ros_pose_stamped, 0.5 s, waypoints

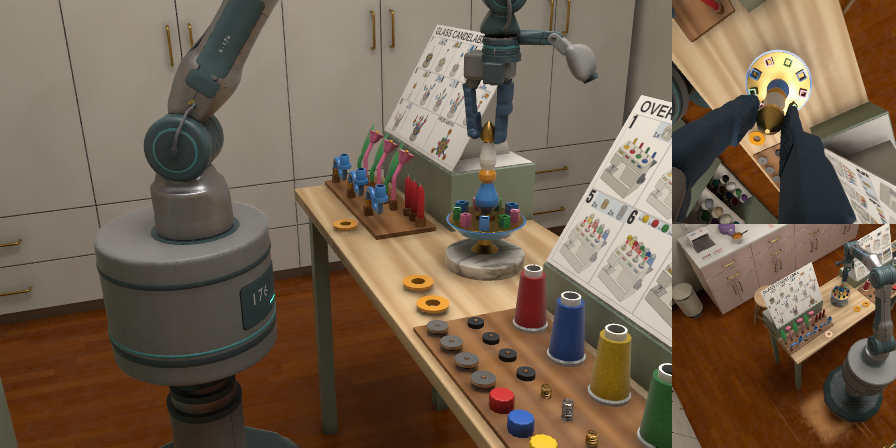R 593 140 1016, -1 1 -100, 99 -17 -1, 28. Base. Camera 738 -1107 1330, -32 88 -36, 94 33 -5
pose: {position: {x: 0.5926, y: 0.1398, z: 1.0163}, orientation: {x: -0.765, y: -0.644, z: 0.003, w: 0.007}}
gripper: {position: 0.0284}
base: {forward: 0.0000, left: 0.0000, turn_left: 0.000}

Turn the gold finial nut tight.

pose: {position: {x: 0.5855, y: 0.1291, z: 1.0170}, orientation: {x: -0.970, y: -0.245, z: 0.006, w: 0.001}}
gripper: {position: 0.0006}
base: {forward: 0.0004, left: 0.0002, turn_left: -0.001}
